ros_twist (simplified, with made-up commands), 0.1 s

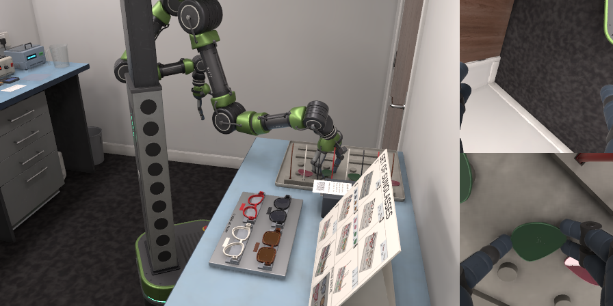R 429 -563 924, -1 0 -100, -98 -18 1, 47, tips 0 -32 145, 12 31 146, -12 32 146. L 235 192 919, 51 -16 -84, -82 20 -53, 126, tips 0 75 145, 12 -74 147, -12 -74 147. Base. Camera -292 -1709 1652, 27 85 -44, 95 -31 -2

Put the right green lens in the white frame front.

right_twist: {linear: {x: 0.004, y: 0.007, z: 0.081}, angular: {x: 0.00, y: 0.00, z: 0.00}}
right_gripper: {position: 0.032}
right_thumb: {thumb_x: 0.000, thumb_y: 0.000, thumb_z: 0.000}
right_index: {index_x: 0.000, index_y: 0.000, index_z: 0.000}
right_middle: {middle_x: 0.000, middle_y: 0.000, middle_z: 0.000}
left_twist: {linear: {x: 0.000, y: 0.000, z: 0.000}, angular: {x: 0.00, y: 0.00, z: 0.00}}
left_gripper: {position: 0.126}
left_thumb: {thumb_x: 0.000, thumb_y: 0.000, thumb_z: 0.000}
left_index: {index_x: 0.000, index_y: 0.000, index_z: 0.000}
left_middle: {middle_x: 0.000, middle_y: 0.000, middle_z: 0.000}
cmd_vel: {linear: {x: 0.000, y: 0.000}, angular: {z: 0.00}}
